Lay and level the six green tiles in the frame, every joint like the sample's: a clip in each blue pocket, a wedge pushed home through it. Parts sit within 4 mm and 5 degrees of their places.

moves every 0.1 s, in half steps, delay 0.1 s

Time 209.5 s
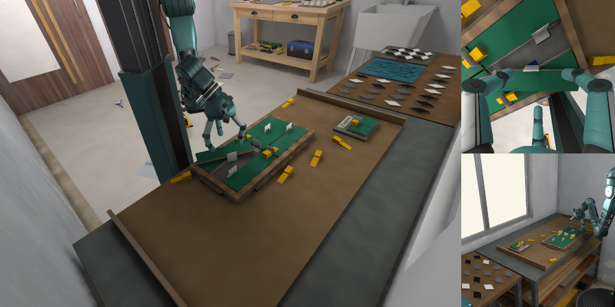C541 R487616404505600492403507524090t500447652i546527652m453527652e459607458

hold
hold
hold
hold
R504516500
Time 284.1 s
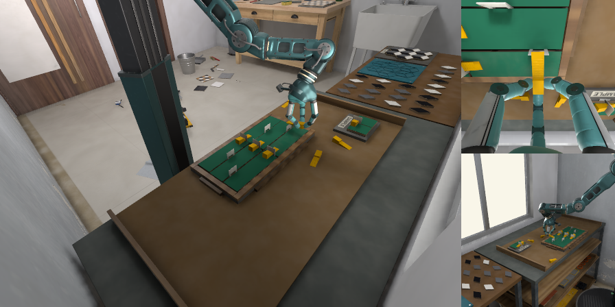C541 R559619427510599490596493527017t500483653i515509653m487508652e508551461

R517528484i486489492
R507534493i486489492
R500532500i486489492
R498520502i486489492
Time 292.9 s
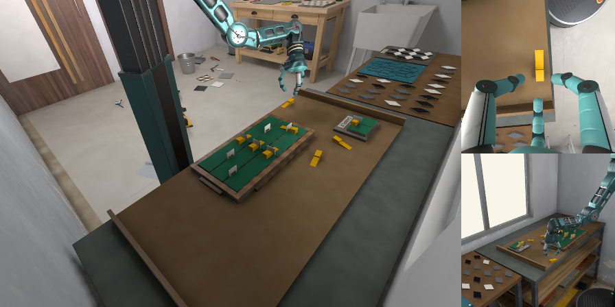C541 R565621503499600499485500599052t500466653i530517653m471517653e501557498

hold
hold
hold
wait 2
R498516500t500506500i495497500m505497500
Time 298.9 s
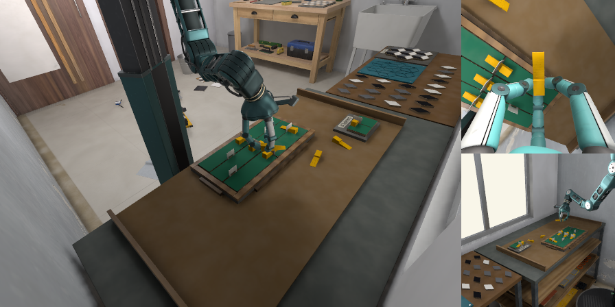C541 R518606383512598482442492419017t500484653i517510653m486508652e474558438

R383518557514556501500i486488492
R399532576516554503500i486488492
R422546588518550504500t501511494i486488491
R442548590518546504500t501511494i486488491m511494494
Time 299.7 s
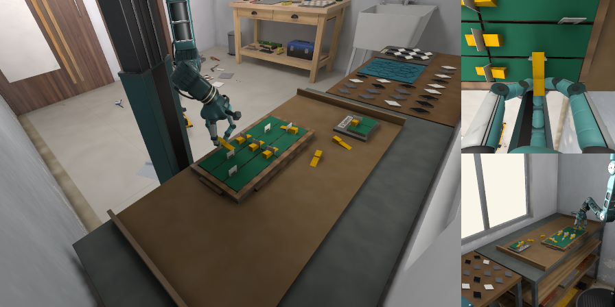C541 R484619410502600498404502472017t500484652i516509652m486508652e456572470

R500500498t501512494i486488491m511494494
Rt501512494i486488491m511494494
Rt501512495i486488492m511494495
Rt501511495i486488492m511495495
Rt501511495i486488492
Rt501512494i486488491
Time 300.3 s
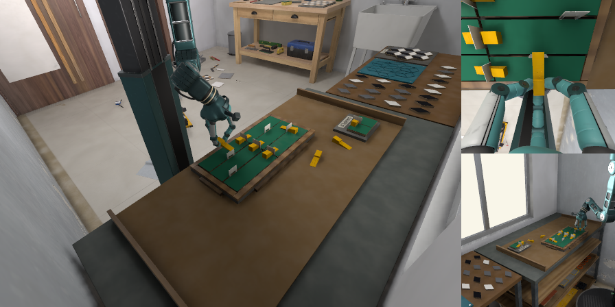C541 R483619410502600498404501473017t500484653i516510653m486508652e456572471

Rt501512494i486488491
Rt501512494i487488491
R498500502t501512495i487488492
R491502511502502502500t501511495i487488492
R482506520504504504500t501511495i487488492
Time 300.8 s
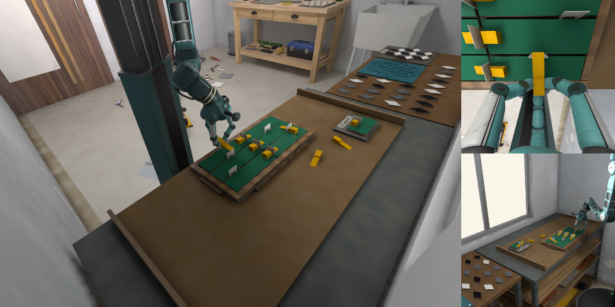C541 R483619410502600498404501473017t500484653i517510652m486508652e456572471

R482518520t501512494i487488492m510495494
R485528515502502502500t501512494i487488492m510495494
R493534507t501512494i487488492m510495495
R500532500t501512495i487488492m510495495
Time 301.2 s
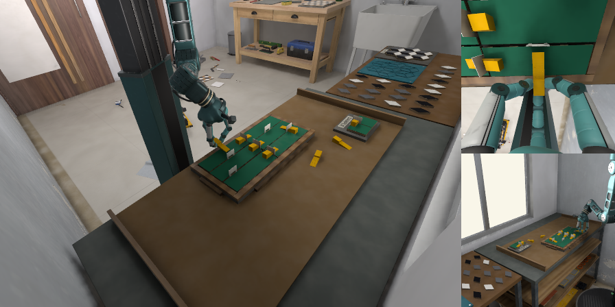C541 R480624414500600500403500475017t500484652i517510652m486508652e456572474

R502520498t501511495i487488492m510495495
Rt501512495i487488492m510495495
R500500500t501512494i487488492m510495495
Rt501512494i487488492m510495495
Rt501512494i487487492m510495495
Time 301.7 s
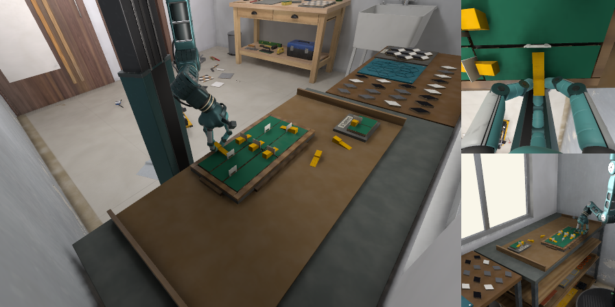C541 R480627414500600500403500475017t500484653i517510652m486508652e456572475

R504500498t501512494i487487492m510495495
R507502493t501512494i487487492m510495495
R509502491t501512494i487487492m510495495
R509500491t501512495i487487492
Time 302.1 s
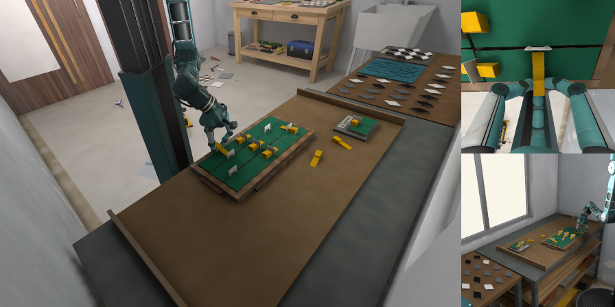C541 R481627413500600500403500475017t500484652i517510652m486508652e456572474

R509500491t501512495i487487492m510495496
R507500491t501512495i487487492m510495496
R507500493t501512494i487487492m510495495
R509502493t501512494i487487492m510495495
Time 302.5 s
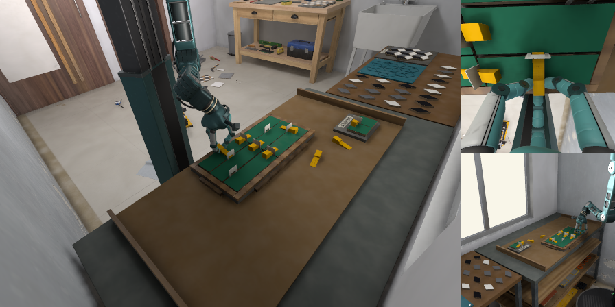C541 R482627411500600501403500475017t500484653i517510652m486508652e456572472

R509502491t501512494i487487492m510495495
R509502491t501512494i487487492m510495495
R507502491t501512494i487487492m510495495
R507502493t501512494i487487492m510495495
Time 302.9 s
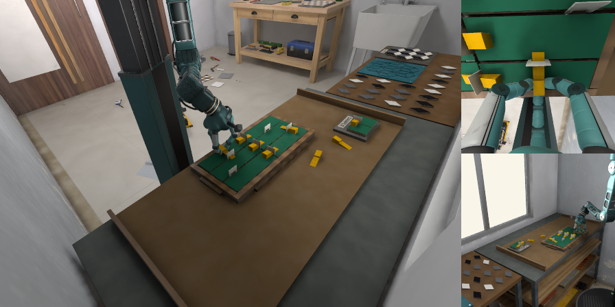C541 R484628410500600500403500475017t500484653i517510652m486508652e457572470

R509502491t501512494i487487492m510495495
R509502491t501512494i487487492m509496495
R509502489t501512494i487487492m509496495
R509500491t501512494i487487492m510496495
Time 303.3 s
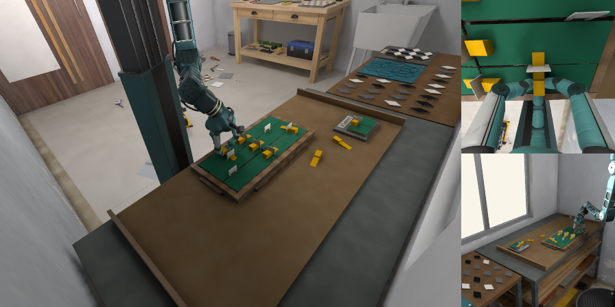C541 R486628408500600501403500475017t500484652i517510652m486508652e457571468

R509500491t501512494i487487492m510495495
R509500491t501512494i487487492m510496495
R509500491t501512495i487487492m510496496
R509500491t501512495i487487492m510496496
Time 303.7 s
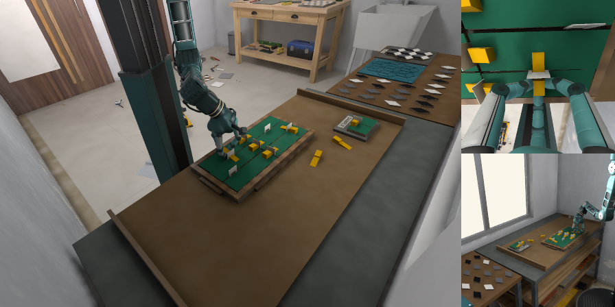C541 R487628406500600500403500475017t500484652i517510652m486508652e458571466

R509500491t501512494i487487492m510496495
Rt501512494i487487492m510496495
Rt501512494i487487492m510495495
Rt501512494i487487492m510495495
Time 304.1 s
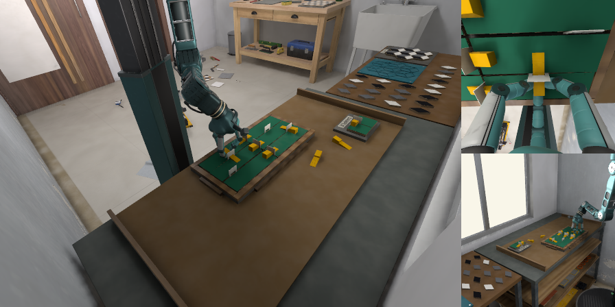C541 R489628405499600501403500475018t500484652i517510652m486508652e458571465

Rt501512494i487487492m510495495
Rt501512494i487487492m510495495
Rt501511494i487487492m510496495
Rt501511494i487487492m510496495
Rt501512494i486487491m510496495
Rt501512495i486486491m510496495
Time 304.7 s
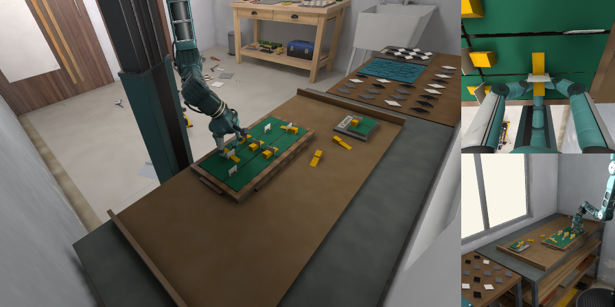C541 R489628405499600501403500475018t500484652i516510652m486508652e458571465

Rt501512495i487487492m510496495
Rt501512495i487487492m510496495
Rt501512494i486487491m510496495
Rt501512494i487487492m510496495
R502500498t501512494i487487492m510496495
R498500502t501511494i487487492m510496495
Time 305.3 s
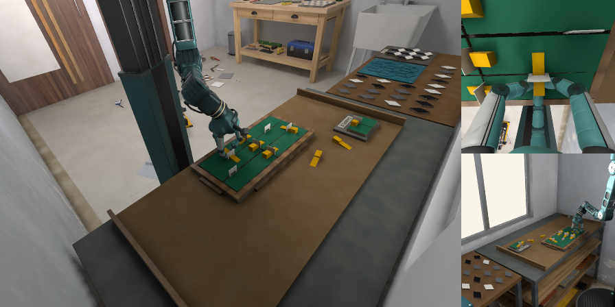C541 R489628405499600501403500475018t500484652i517510652m486508652e458571465

R494500505t501511494i487487492m510496495
Rt501512494i487487492m510496495
Rt501512495i487487492m509496496
Rt501512495i487487492m509496496
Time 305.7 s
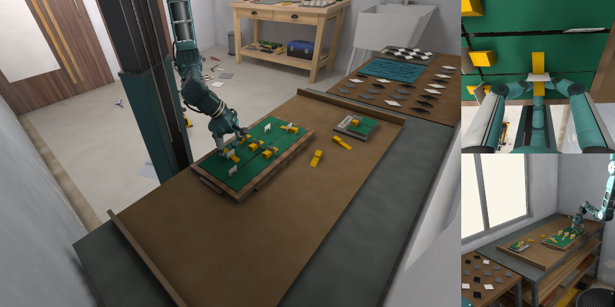C541 R488628406500600500403500475017t500484652i517510652m486508652e458571466

Rt501512495i487487492m509496496
Rt501512494i487487492m509496496
Rt501508496i491491495m506498497
Rt500502499i498498499m501499499
Rt500499500i501500500m499500500
Rt500499500i501501500m499501500
Rt500498500i501501500m498501500
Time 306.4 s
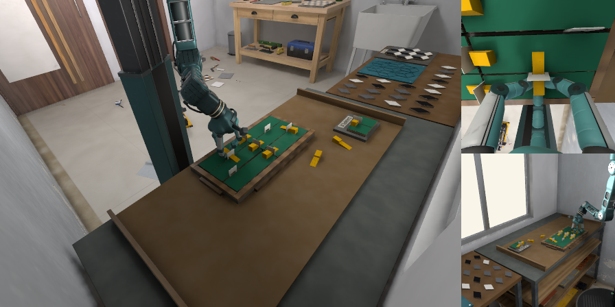C541 R488628406500600500403500475020t500483653i518510653m486508652e458571466

Rt500498500i502501500m497502500
Rt500493499i505503499m494504500
Rt500488499i510506499m489506500
Rt500487500i511506500m488507500
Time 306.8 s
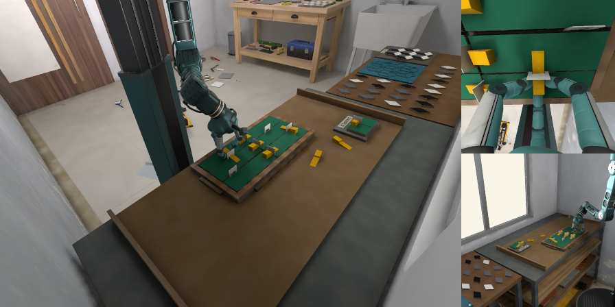C541 R488628406500600500403500475026t500479653i520512653m482510652e458571466

Ri507504500
hold
hold
hold
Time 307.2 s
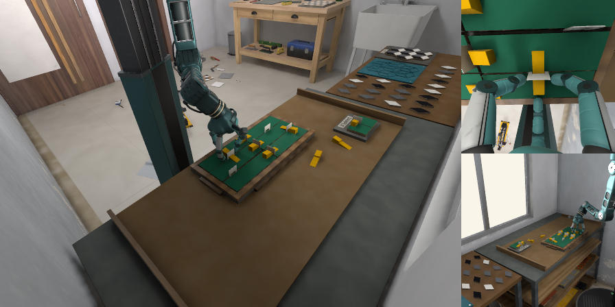C541 R488628406500600500403500475051t500466653i530517652m471517652e458571466

R500498500
R500494500
R500490500
R500486500
R500480500
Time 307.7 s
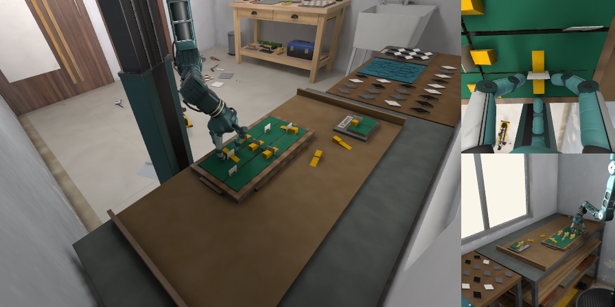C541 R488627406500600500403500475052t500466653i530517652m471517652e458571466

R504472500500498500500
R514460499500494500500
R534452499500488500500
R568450498500482500500
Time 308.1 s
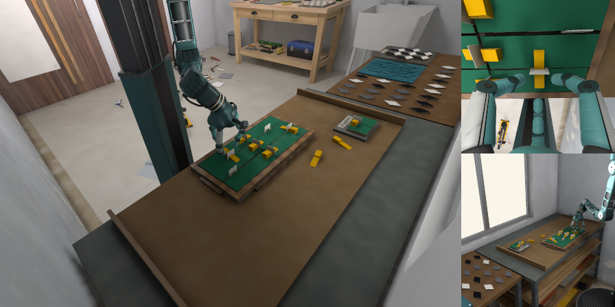C541 R489622406500600500404500473052t500466653i530517652m471517652e458571465

R596450497500476500500
R616448495502470500500
R622446497502468498500
R624446497500468498500
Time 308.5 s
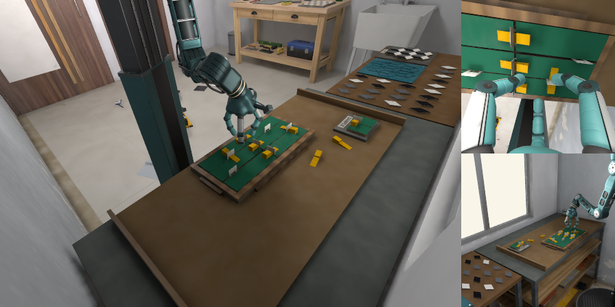C541 R506611405499600500409499458052t500466653i530517652m471517652e465568457

R622446497500470498500
R622446497500470500500
R622446497500468500500
R622448497500468498500
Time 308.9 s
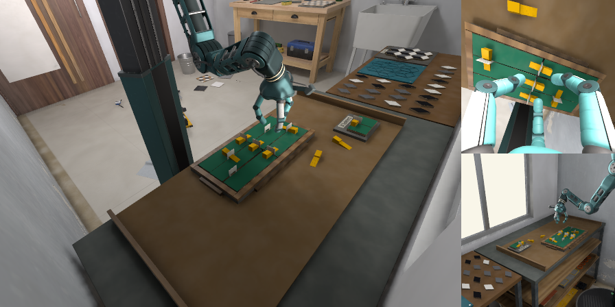C541 R532600405499600500421500439052t500466653i530517652m471517652e481560445

R620448495500470498500
R612450496500472498500
R600454497500474498500
R578466499500480498500
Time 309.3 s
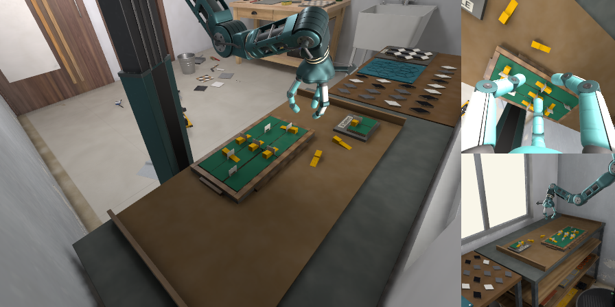C541 R556590404499600500436500423052t500466653i530517652m471517652e500544436

R554476499500486498500
R524488500
hold
R498502500500500500500
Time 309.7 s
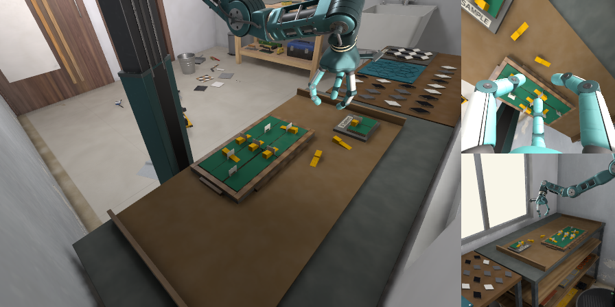C541 R569584404500600500445500417052t500466653i530517652m471517652e509532433

hold
hold
hold
R500508500e500510500
R500522500e500522500
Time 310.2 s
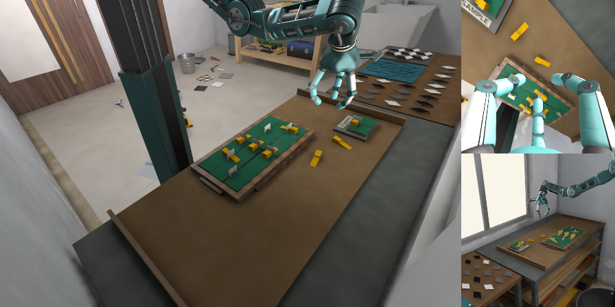C541 R568584404500600500445500417052t500466653i530517652m471517652e509532433

R500536500e500536500
R500546500e500544500
R500556500e500548500
R500554500e500548500
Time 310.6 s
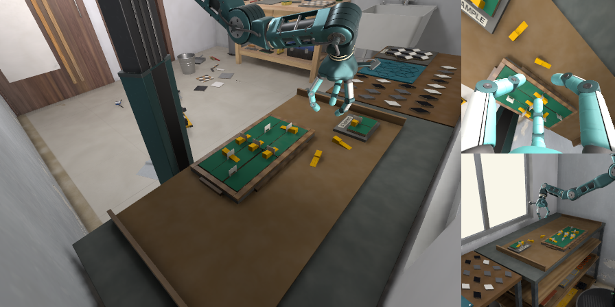C541 R568591404500600500445500417052t500466653i530517652m471517652e509538433

R500550500e500546500
R500544500e500546500
R500544500e500546500
R500546500e500546500
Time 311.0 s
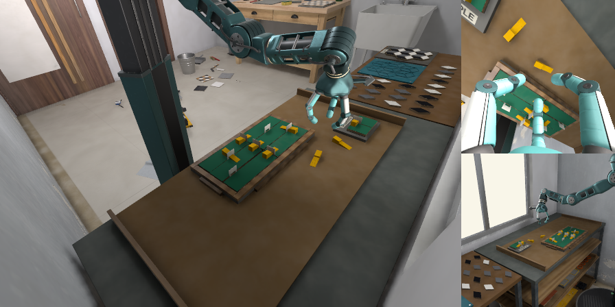C541 R568601404500600500445500417052t500466653i530517652m471517652e509548433

R500546500e500546500
R500544500e500546500
R500546500e500546500
R500544500e500546500
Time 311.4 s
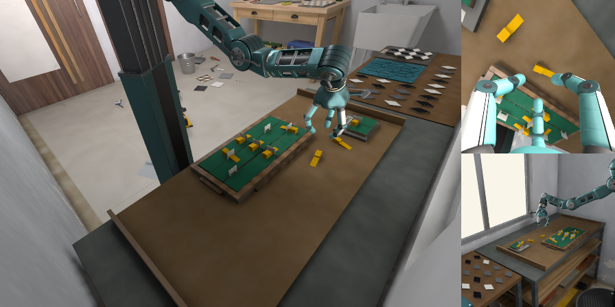C541 R568611404500600500445500417052t500466653i530517652m471517652e509557433

R500542500e500546500
R500536500e500546500
R500526500e500536500
R500512500
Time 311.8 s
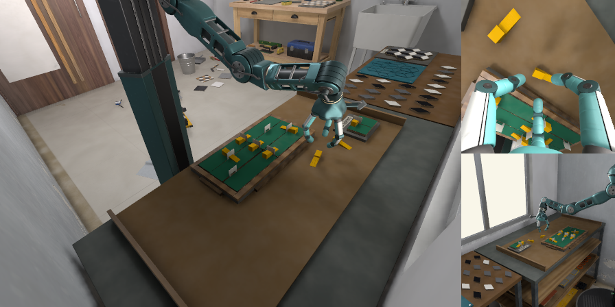C541 R568620404500600500445500417052t500466653i530517652m471517652e509567433

hold
hold
hold
hold
